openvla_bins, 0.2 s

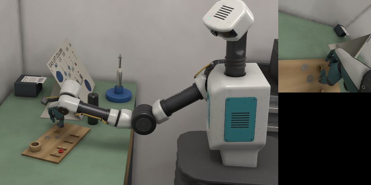R -352 138 1742, -5 91 41, -59 -36 72, 19, tips 17 24 106, 17 71 108, 6 44 74, -10 40 66, -21 39 60. Base. Camera 1692, 5 -91 -41

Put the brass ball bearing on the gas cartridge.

128 138 133 128 128 128 48 128 128 128 128 128 128 128 128 128 128 128 128 128 128 128 128 128 128
